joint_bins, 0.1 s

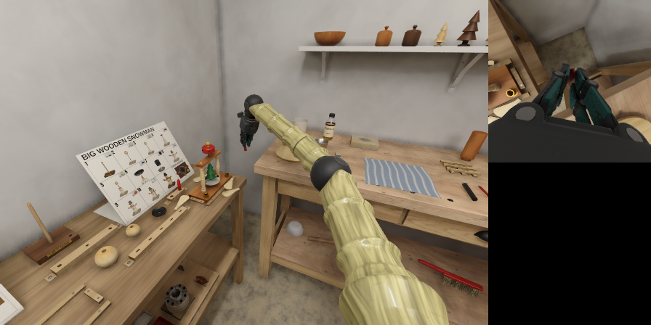R joints 86 43 117 47 68 83 6, 1028 -591 970, 38 -4 -92, -10 -100 0, 12. Torso joints 538. Base. Head -31 28. Camera 129 -48 1414, 76 -45 -48, -51 -86 0

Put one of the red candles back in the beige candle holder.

130 125 126 121 130 136 126 0 128 128 128 128 128 128
